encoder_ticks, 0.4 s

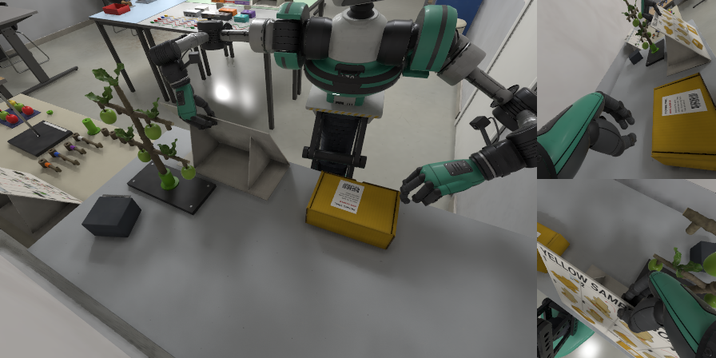R joints 119 100 -101 111 108 -89 24, 351 -383 1024, -46 39 -80, 87 4 -49, 0, tips 17 39 123, 22 52 125, 5 50 123, -12 47 121, -28 51 109. L joints 43 60 -25 105 105 -70 -44, 486 204 1000, 9 -25 -96, -32 91 -26, 12, tips 15 -33 124, 24 -61 125, 7 -61 125, -10 -40 66, -22 -39 60. Torso joints 251. Base. Camera 923 22 1497, -61 -25 -75, -31 95 -6
3406,3182,899,3314,3272,1040,2327,0,17,39,123,22,52,125,5,50,123,-12,47,121,-28,51,109,2538,2734,1762,3240,3246,1247,1552,12,15,-33,124,24,-61,125,7,-61,125,-10,-40,66,-22,-39,60,251,0,0,2048

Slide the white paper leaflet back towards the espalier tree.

3402,3187,901,3320,3262,1052,2361,0,17,39,123,22,52,125,5,50,123,-12,47,121,-28,51,109,2537,2735,1763,3240,3246,1247,1552,35,15,-19,124,24,-75,125,7,-75,125,-10,-40,66,-22,-39,60,251,0,0,2048
